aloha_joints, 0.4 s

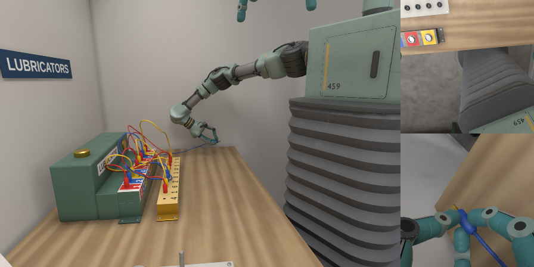R joints 59 80 -104 59 146 -123 34, 123 -650 62, -73 24 -64, 61 -20 -77, 11, tips 0 -17 146, 13 2 145, -11 -1 143. L joints 130 9 -85 85 -98 129 -54, 382 -22 519, 0 0 -100, 0 -100 0, 142, tips 0 82 147, 71 -41 147, -71 -41 147. Torso joints 474. Base. Camera 736 344 384, -46 -86 -23, -88 48 -3
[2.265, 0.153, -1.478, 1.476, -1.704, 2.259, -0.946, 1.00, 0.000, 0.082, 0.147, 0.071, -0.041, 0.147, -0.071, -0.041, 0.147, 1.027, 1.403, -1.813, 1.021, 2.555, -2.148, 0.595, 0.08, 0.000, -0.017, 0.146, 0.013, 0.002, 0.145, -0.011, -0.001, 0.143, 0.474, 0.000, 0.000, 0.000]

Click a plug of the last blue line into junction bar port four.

[2.264, 0.153, -1.477, 1.477, -1.704, 2.258, -0.945, 1.00, 0.000, 0.082, 0.147, 0.071, -0.041, 0.147, -0.071, -0.041, 0.147, 1.045, 1.433, -1.812, 1.108, 2.554, -2.152, 0.656, 0.00, 0.000, -0.016, 0.146, -0.006, -0.003, 0.134, 0.005, -0.001, 0.135, 0.474, 0.000, 0.000, 0.000]
